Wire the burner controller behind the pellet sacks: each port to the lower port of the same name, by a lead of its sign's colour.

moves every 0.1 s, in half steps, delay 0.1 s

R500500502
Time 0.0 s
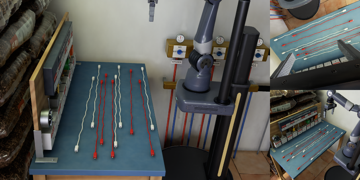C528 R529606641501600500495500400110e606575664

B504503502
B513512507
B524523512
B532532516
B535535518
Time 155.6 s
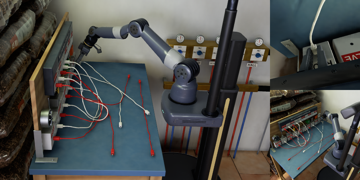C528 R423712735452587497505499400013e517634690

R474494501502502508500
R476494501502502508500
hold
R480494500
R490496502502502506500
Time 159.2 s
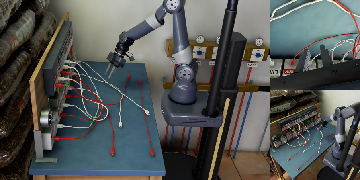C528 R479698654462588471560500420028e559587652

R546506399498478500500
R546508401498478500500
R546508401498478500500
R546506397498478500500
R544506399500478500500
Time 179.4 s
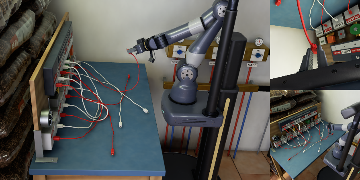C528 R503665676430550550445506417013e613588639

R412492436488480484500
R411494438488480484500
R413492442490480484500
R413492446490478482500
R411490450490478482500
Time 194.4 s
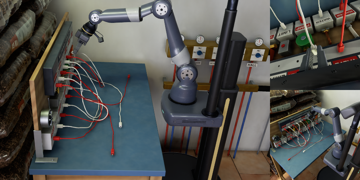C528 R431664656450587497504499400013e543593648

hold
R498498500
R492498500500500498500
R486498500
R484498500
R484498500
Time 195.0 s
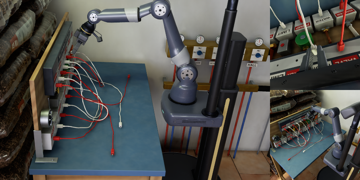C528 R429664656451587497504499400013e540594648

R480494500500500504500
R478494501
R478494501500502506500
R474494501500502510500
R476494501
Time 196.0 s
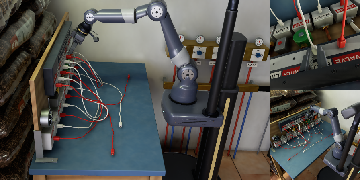C528 R426664655452587498504499400013e536596648

R504496502500498502500
R504496502
hold
hold
R504496502500500500515
hold
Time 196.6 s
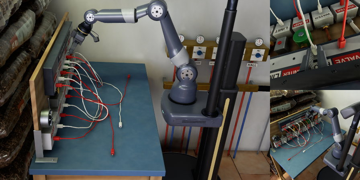C528 R426664655451587497504499400013e537596648

hold
hold
R512486498
R528460493500498500500
R541440477500492502500
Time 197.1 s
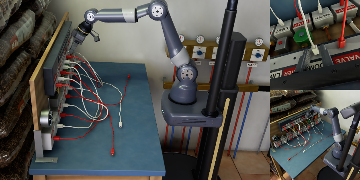C528 R427663655451587497504499400028e539595648

R551436457500486502500
R555444439500478500500
R556458423500472500500
R558478413498470500500
R560494411498472500500
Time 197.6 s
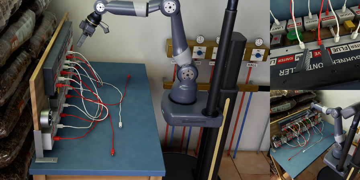C528 R440648642451587490520500402028e553588644

R558506413500472500500
R560512411500470498500
R560514411500470498500
R560516413500472500500
R558516415500472500500
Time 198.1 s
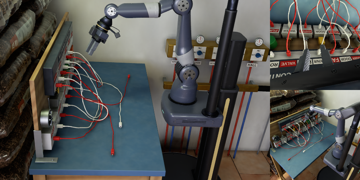C528 R456650617456587477547500412028e565585641

R560516415498472498500
R558520415498472498500
R556524413500470500500
R550532411500470500500
R546538413500470498500
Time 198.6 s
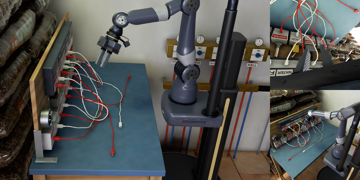C528 R472655593464587466568500427028e572584639

R540544415500470498500
R534550417498470500500
R530554417498470500500
R526558417500472500500
R522562419500472500500
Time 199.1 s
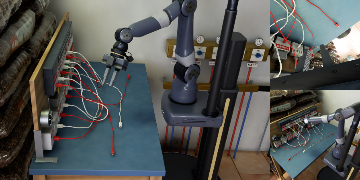C528 R483668569475587457586499449028e566585633

R520564422498470500500
R518566422498470500500
R516568424498472500500
R516568428498474500500
R514566430500474500500
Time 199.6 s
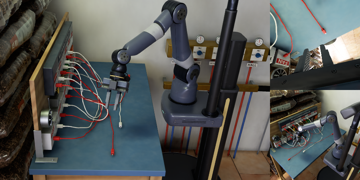C528 R488687546488587452597499475028e553592619

R514570428500472500500
R514572428498472500500
R513566440498478500500
R511556456498484500500
R507540472498488500500
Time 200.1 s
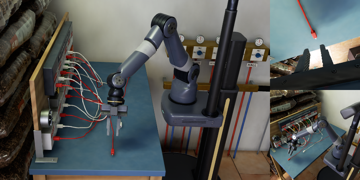C528 R492706527500587451600499499028e541604603

R504516490
R502502500
hold
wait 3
R498496504
hold
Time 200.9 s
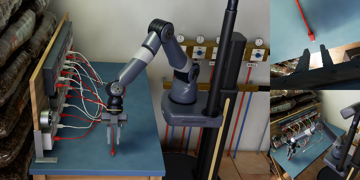C528 R493712523503587450600499504028e539608599

R500498502
hold
hold
R502522502500502500494
R500546504
R500550504502502500500
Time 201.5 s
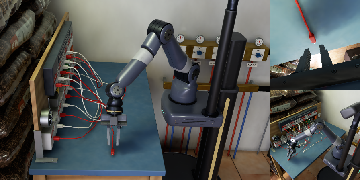C528 R493716523503587450600499503022e538609599

R500542504
R502524502
hold
R502498502
R502498502498500502478
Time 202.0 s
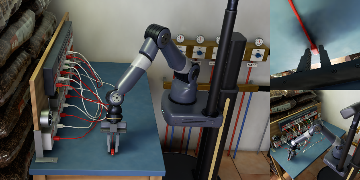C528 R493723524502587451600499503022e535613596

hold
R500498502500500500500
hold
hold
hold
R502464504
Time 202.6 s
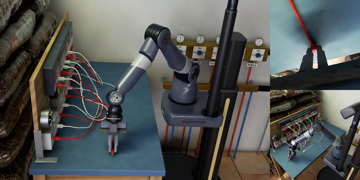C528 R493723524502587451600499503013e535613596

R502428508500502500500
R503408524500508500500
R503406544500512500500
R504414564500516500500
R504426580500520500500
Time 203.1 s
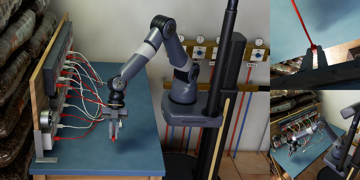C528 R493705529499587450600499497013e543602604

R500438592502524500500
R496446598502524500500
R492450600500524498500
R492454604500524498500
R490456604502524500500
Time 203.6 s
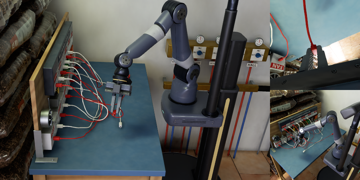C528 R492689553489587452597499476013e556590622

R490456602502524500500
R490456604502526500500
R488456604502526500500
R488458602502524500500
R488458604500524500500
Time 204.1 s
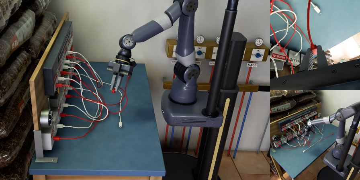C528 R489676581478587456589499454013e570584637

R487458606500526500500
R484460604502526500500
R480464604502526500500
R476468605502524500500
R472470605502524500500
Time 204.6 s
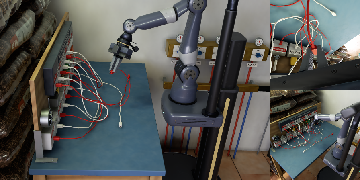C528 R485665610469587463575499434013e582583642

R469472607500526500500
R465474607500526500500
R460480605502526500500
R456484605502526500500
R452488603500526500500
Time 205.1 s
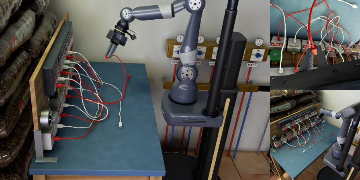C528 R476658638461587471557499418013e580583643

R448492603500526502500
R446496599500524502500
R442502595502524500500
R438506593502524500500
R434508590500522502500
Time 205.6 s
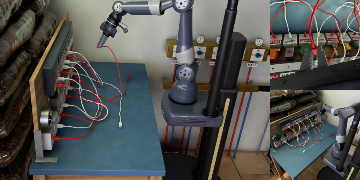C528 R462657666455587481536499407013e566585649

R432510590500522502500
R432512588500522502500
R430514588500522502500
R428516584502522502500
R428516574502520502500
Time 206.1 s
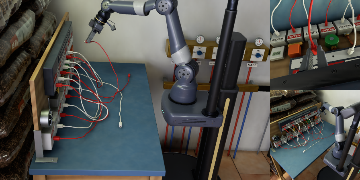C528 R443660691452587491516498401013e547593660

R433516558500516502500
R449516535500510502500
R472508515
hold
hold
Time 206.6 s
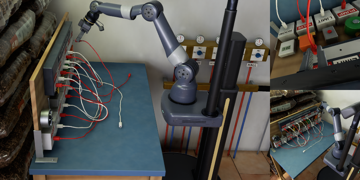C528 R428665704451587497504499400013e533603668

hold
R502498500
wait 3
R496498498500500498500
R492498498
R488498498
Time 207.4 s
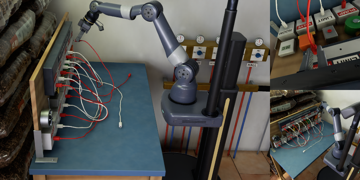C528 R427664704451587497504499400013e532604668

R486498498
R486498500
R488496500500500502500
R484496500500500504500
R478496499500500506500
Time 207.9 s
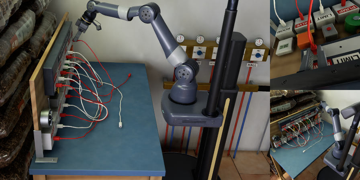C528 R424664703452588497504499400013e529606669

R474496499502500508500
R476496501502500508500
R476496501500500510500
hold
R486496500502500506500
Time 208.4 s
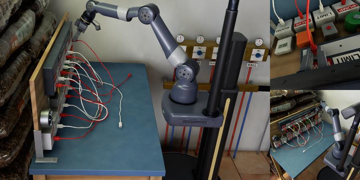C528 R423664703451587496505498400013e528608670

R494498500502500502500
R500498500
R504498500500500502500
hold
R504498500
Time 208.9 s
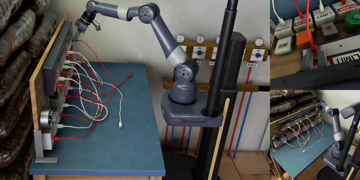C528 R423664703451587497504499400013e529606669

hold
hold
R504498500500500498515
hold
hold
hold
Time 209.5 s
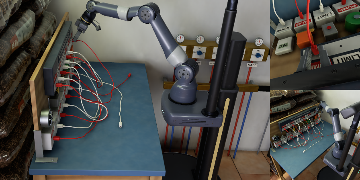C528 R423664703451587497504499400026e529606669

R510484500500502500500
R528460501500504500500
R546440505502512502500
R558432511502524502500
R562438513500530500500
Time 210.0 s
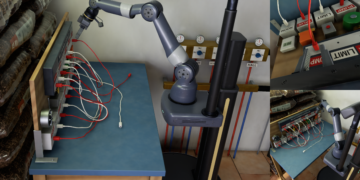C528 R429657704451587500500499400028e534602667

R562454513500534500500
R564472514500536500500
R566490514500536500500
R570504514500536500500
R574516514500536500500
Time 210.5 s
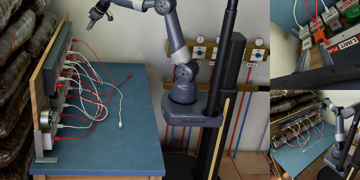C528 R446647708453587516468500405028e549592660

R574526514500536500500
R572536512500536500500
R568544510500536498500
R562552511500536498500
R554558509500536500500
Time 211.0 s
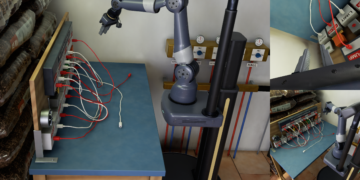C528 R466655712461587531438500422028e562586655

R552562505500536500500
R552562505500536500500
R552562505500536500500
R552564505500536500500
R550564503500534500500
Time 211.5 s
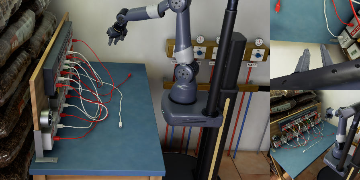C528 R480672713474587542415500448028e564586653

R550566503500536498500
R550564503500536498500
R550566503500536500500
R552570503500536500500
R550568503500536500500
